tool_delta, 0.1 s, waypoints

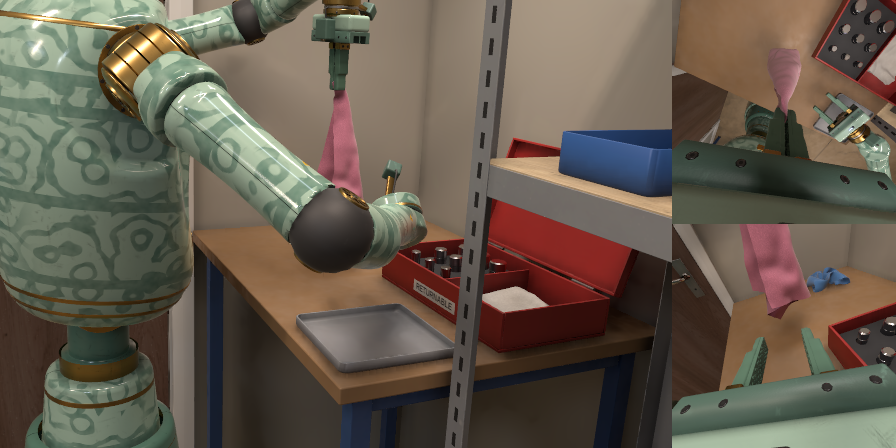R 53 315 1230, -23 26 94, 97 1 24, 44. L 7 86 1363, 0 100 0, 63 0 -78, 2. Base. Camera 449, 1 25 97, 100 -5 0

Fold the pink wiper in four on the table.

R500500500500500500500 L500500500500500501498 B500500500
